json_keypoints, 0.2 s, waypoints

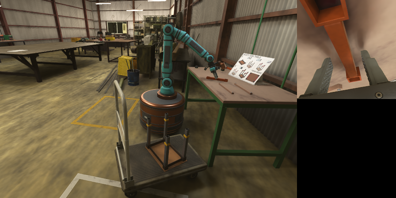R 581 -180 752, 43 -25 -87, 51 86 0, 50. Base. Camera -163 -1858 1214, -1 91 -40, 100 1 1
{"arm": {"points": [529.4, -150.0, 855.4, 563.5, -210.5, 751.5, 598.7, -150.4, 751.5]}, "base": [0.0, 0.0, 0.000]}

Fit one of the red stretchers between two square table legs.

{"arm": {"points": [532.7, -151.8, 844.2, 566.8, -212.3, 740.3, 602.0, -152.2, 740.3]}}
